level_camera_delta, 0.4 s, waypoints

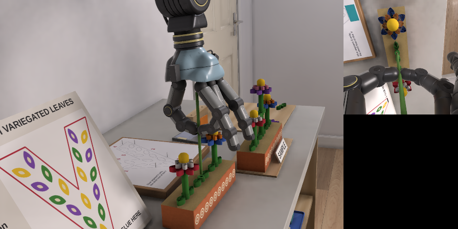R 38 283 787, 6 100 -6, 80 -9 -59, 0, tips 0 -15 157, 30 95 176, 0 8 159, -30 94 176. Camera 442, -2 29 96, 100 7 0

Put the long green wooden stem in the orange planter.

R500508500500500500499t500506497i500500500m500489494r500500500
